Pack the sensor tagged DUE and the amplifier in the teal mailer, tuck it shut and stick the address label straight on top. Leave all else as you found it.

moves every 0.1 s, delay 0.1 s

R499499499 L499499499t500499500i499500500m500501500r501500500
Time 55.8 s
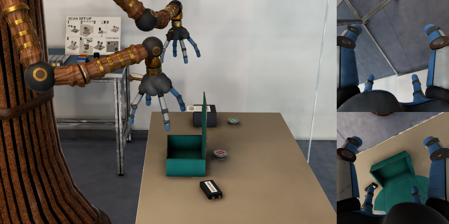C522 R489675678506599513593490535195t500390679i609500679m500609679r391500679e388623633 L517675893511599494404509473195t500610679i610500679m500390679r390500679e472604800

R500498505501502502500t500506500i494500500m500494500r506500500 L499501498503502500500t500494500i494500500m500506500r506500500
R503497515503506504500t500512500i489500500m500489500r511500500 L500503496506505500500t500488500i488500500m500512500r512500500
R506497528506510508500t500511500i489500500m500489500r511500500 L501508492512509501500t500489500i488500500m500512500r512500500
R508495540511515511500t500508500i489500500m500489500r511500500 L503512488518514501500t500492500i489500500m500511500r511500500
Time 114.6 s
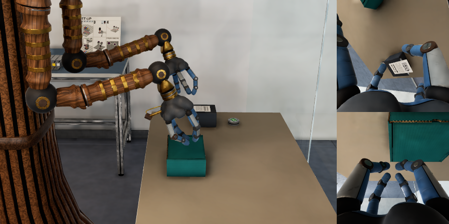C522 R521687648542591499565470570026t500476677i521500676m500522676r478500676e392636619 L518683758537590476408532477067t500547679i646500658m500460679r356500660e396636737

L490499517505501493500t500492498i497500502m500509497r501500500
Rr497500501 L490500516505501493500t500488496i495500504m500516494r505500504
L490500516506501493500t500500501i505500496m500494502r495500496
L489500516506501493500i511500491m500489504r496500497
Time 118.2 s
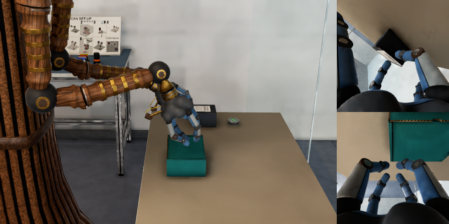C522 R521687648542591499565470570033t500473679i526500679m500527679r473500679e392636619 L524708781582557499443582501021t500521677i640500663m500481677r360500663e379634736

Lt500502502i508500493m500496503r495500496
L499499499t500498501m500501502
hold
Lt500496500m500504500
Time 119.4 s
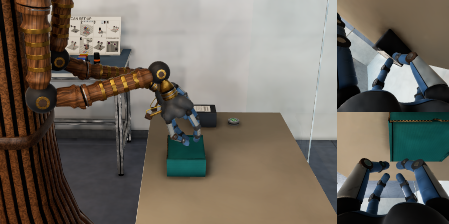C522 R521687648542591499565470570033t500473679i526500679m500527679r473500679e392636619 L524708781582557499443582501002t500511679i644500660m500489680r356500659e379634736

Lt500492495i497500502m500513492r503500503
Lt500490494i493500506m500516490r507500506
Li492500506m500515491r508500506
Li494500504r509500506
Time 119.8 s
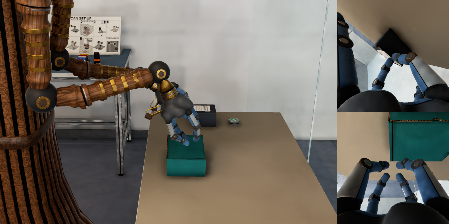C522 R521687648542591499565470570033t500473679i526500679m500527679r473500679e392636619 L524708781582557499443582501000t500509678i638500665m500491679r360500663e379634736

Li495500503r507500505
Li493500505r508500505
Li492500505r508500505
hold
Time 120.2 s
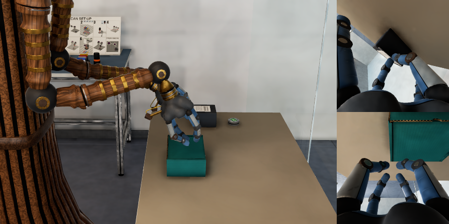C522 R521687648542591499565470570033t500473679i526500679m500527679r473500679e392636619 L524708781582557499443582501000t500509678i631500670m500491679r370500670e379634736

Li499500500r505500503
Li498500501r504500502
L498498499i497500501
L499495500
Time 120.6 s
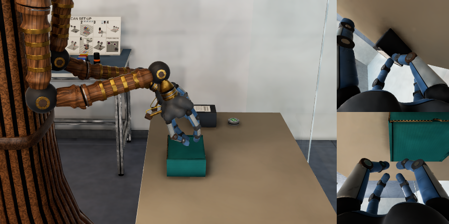C522 R521687648542591499565470570033t500473679i526500679m500527679r473500679e392636619 L524708781582557499443582501000t500509678i625500673m500491679r377500674e379634736

L499490500i496500502m500515491r503500501
L500485500t500493496i495500502
L501480499500500500500
L503476499r503500501
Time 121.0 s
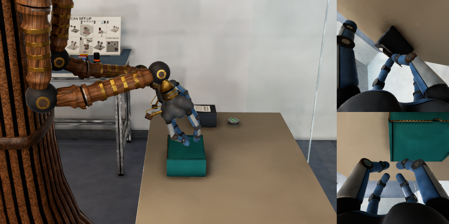C522 R521687648542591499565470570033t500473679i526500679m500527679r473500679e392636619 L525704781582557499443582501000t500508677i619500676m500492678r381500676e378634736

L505472499
L506469499
L506466498
L505464494500501500500
